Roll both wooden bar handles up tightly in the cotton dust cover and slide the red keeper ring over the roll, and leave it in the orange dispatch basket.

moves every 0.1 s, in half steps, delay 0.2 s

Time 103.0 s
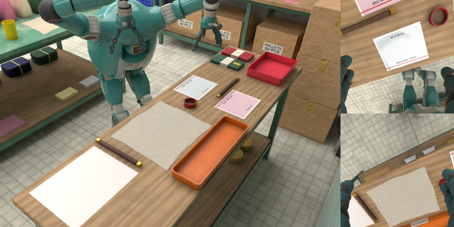C537 R460648565499600500586501550126t500425646i512574647m488574647e388608558 L553660599500600500414500449126t500575645i512426647m488426647e577615669

hold
B500499501
B501497502
B503494503
B504490505
B506486508
B507483510
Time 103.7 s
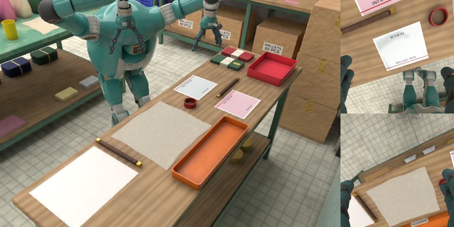C537 R460648564499600500586501551126t500425646i512574647m488574647e388608555 L553660598500600500415500448126t500575645i512426647m488426647e575615668

B508481511
B509478512
B510475514
B511473516
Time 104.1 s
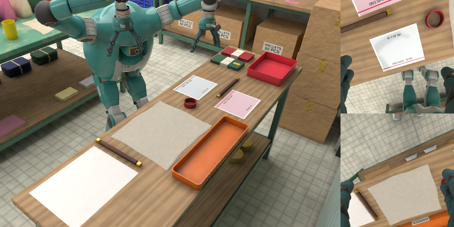C537 R458648559499600500585501553126t500425646i512574647m488574647e387608549 L551660595500600500416500446126t500575645i512426647m488426647e572615666

B513471517
B514468518
B514466519
B515465520
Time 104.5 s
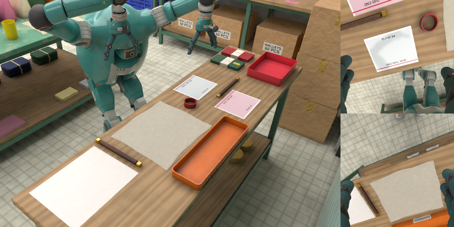C537 R456648548499600500582501557126t500425646i512574647m488574647e385608533 L546660590500600500419500442126t500575645i512426647m488426647e562615660

B516464521
B516463522
B516462522
B516461522
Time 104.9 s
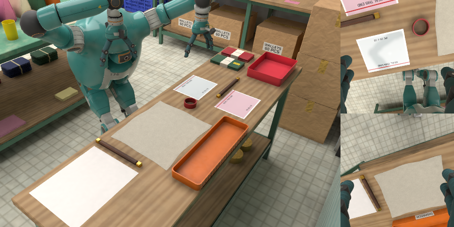C537 R454648536499600500578501562126t500425646i512574647m488574647e384608516 L541660582500600500423500437126t500575645i512426647m488426647e553615654

B517461522
B517461523
B517461523
B516461522
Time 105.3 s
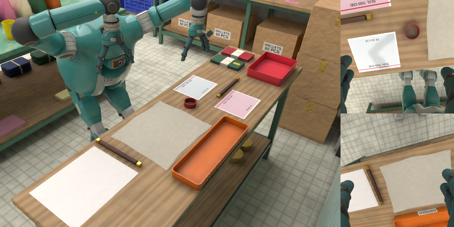C537 R452648523499600500574501567126t500425646i512574647m488574647e384608502 L537660575500600500426500432126t500575645i512426647m488426647e546615649

B516462521
B516464521
B515466520
B514467519
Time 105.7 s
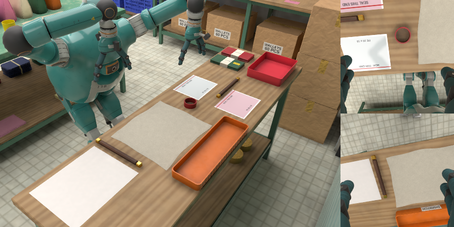C537 R452648508499600500569501572126t500425646i512574647m488574647e385608479 L532660566500600500432500427126t500575645i512426647m488426647e535615639

B513468518
B512470517
B511473516
B511476514
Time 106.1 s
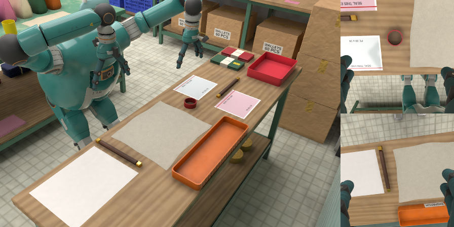C537 R452648496499600500565501576126t500425646i512574647m488574647e387608464 L529660559500600500436500423126t500575645i512426647m488426647e527615632

B510478513
B508481511
B506484509
B505487507
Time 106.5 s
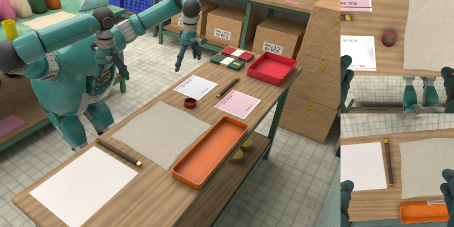C537 R453648487499600500562501579126t500425646i512574647m488574647e390608453 L528660553500600500439500420126t500575645i512426647m488426647e523615627

B504490506
B503493504
hold
hold
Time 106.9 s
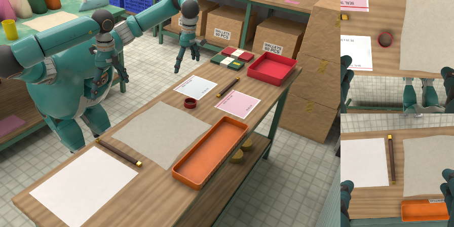C537 R454648483499600500560501580126t500425646i512574647m488574647e391608448 L526660551500600500441500419126t500575645i512426647m488426647e521615624

hold
hold
hold
R496500496t500501500i500499500m500499500 L496502496t500499500i500501500m500501500
